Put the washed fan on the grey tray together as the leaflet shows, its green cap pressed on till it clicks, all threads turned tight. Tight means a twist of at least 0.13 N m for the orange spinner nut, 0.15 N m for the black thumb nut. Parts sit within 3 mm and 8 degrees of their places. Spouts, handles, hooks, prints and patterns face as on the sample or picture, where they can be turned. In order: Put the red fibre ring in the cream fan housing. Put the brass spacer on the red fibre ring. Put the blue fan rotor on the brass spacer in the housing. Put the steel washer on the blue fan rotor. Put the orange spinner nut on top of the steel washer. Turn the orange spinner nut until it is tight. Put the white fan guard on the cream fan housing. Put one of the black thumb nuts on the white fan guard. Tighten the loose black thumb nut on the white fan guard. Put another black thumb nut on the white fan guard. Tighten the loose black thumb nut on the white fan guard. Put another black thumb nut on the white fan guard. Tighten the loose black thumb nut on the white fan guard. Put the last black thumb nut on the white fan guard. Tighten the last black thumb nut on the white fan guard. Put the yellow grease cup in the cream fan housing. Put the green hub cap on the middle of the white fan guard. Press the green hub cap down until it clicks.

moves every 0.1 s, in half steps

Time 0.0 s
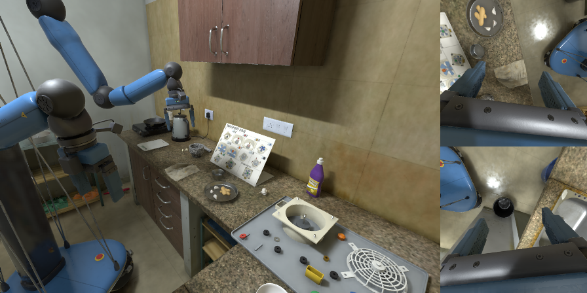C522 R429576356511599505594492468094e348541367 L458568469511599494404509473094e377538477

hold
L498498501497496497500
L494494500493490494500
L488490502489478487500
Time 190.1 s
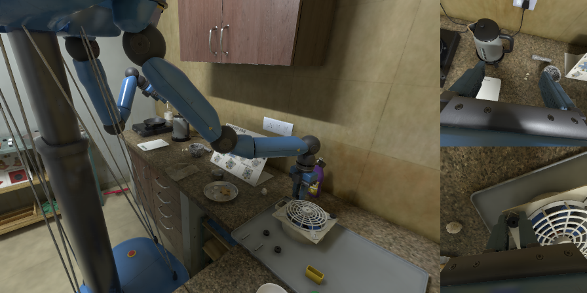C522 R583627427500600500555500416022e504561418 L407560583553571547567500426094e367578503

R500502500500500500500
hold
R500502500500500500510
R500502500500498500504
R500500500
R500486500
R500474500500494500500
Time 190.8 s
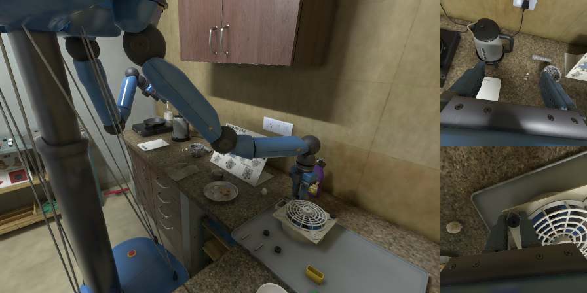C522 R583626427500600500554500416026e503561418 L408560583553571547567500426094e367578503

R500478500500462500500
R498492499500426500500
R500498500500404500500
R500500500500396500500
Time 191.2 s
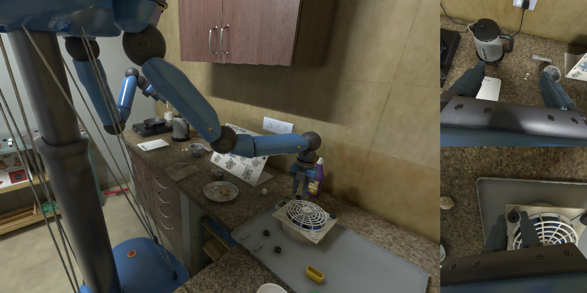C522 R582623427500600500587500451026e503561418 L407560583553571547567500426094e367578503

R500500500500392500500
R500500500500390500500
R500498500500390500500
R500498500500390500500
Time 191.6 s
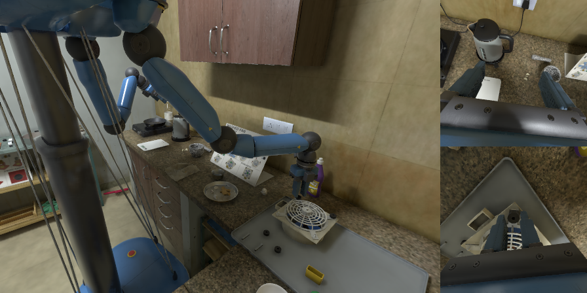C522 R583623427500600500598500520026e503561418 L408560583553571547567500426094e367578503

R498498499500392500500
R498500499500392500500
R500500500500390500500
R500500500500390500500
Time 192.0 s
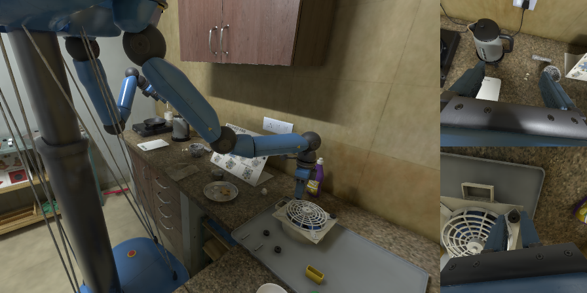C522 R582623427500600500542500591026e503561418 L407560583553571547567500426094e367578503

R500500500500392500500
R500500500499392502500
R500500500499390502500
R500498500500390500500
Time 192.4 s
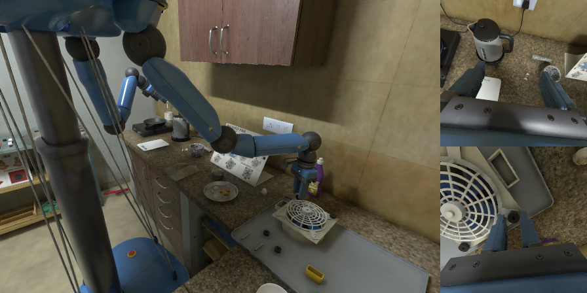C522 R583623427500600500461500592026e503561418 L407560583553571547567500426094e367578503

R501498498500392500500
R501500498500392500500
R500500500500390500500
R500500500500390500500
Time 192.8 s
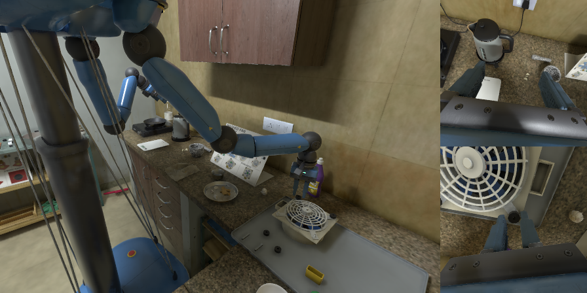C522 R583623427500600500406500534026e503561418 L407560583553571547567500426094e367578503

R500498500500390500500
R500498500500392500500
R500500500500392500500
R500500500500392500500
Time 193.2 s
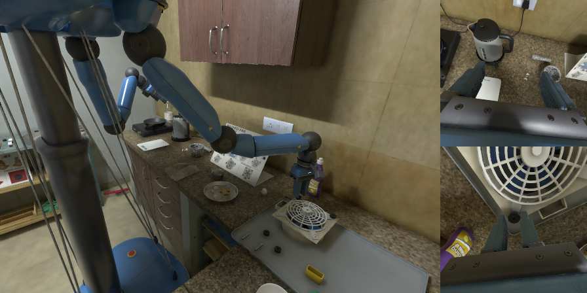C522 R583623427500600500411500454026e503561418 L407560583553571547567500426094e367578503

R500500500500390500500
R500498500500392500500
R497498500500398500500
R498502499500412500500
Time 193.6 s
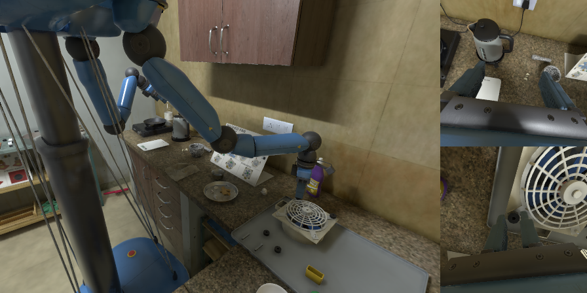C522 R583623427500600500463500407026e503561418 L407560583553571547567500426094e367578503

R500516500500446500500
R500524500500482500492
R500518500
R500506500
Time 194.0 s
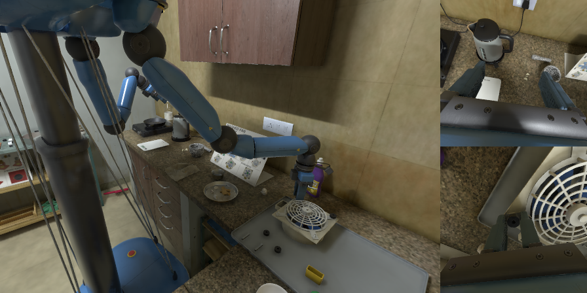C522 R582627427500600500495500400026e504561418 L407560583553571547567500426094e367578503

hold
R500500500500506500500
R500500500500538500500
R500500500501574498500
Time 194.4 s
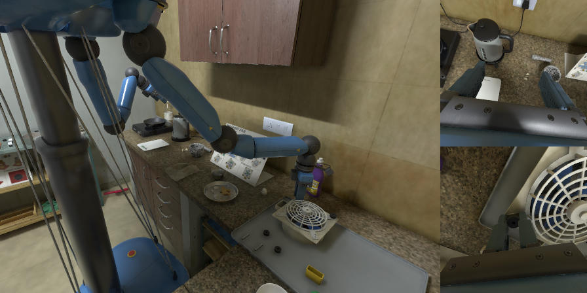C522 R583627427500600500483500401021e504561418 L407560583553571547567500426094e367578503

R500500500501596498500
R500500500500604500500
R500500500500608500500
R500500500500610500500
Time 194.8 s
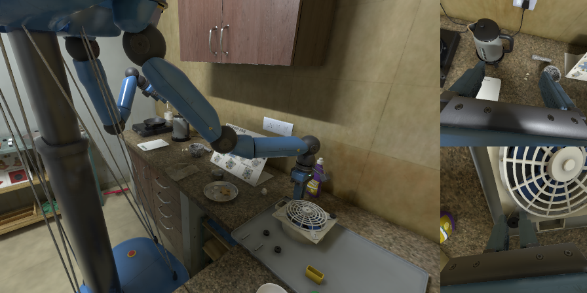C522 R583627427500600500419500441021e503561418 L407560583553571547567500426094e367578503

R500500500500610500500
R500500500501608498500
R500500500501608498500
R500500500500610500500
